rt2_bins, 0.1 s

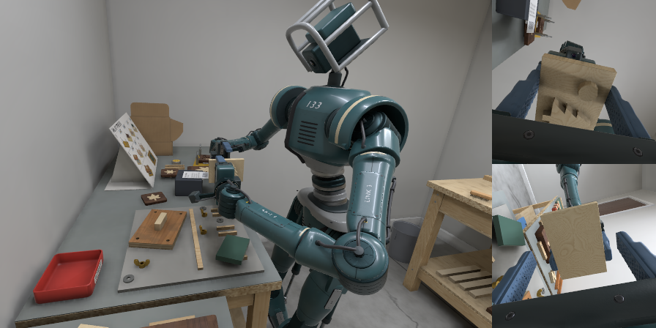R 326 -83 209, 0 100 -1, 1 1 100, 97. L 367 -25 208, -3 -100 1, 1 1 100, 75. Base. Camera 515 732 498, -28 -91 -32, -96 27 7

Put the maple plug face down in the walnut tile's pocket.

0 128 128 128 128 128 128 31 128 128 128 128 128 128 104 128 128 128
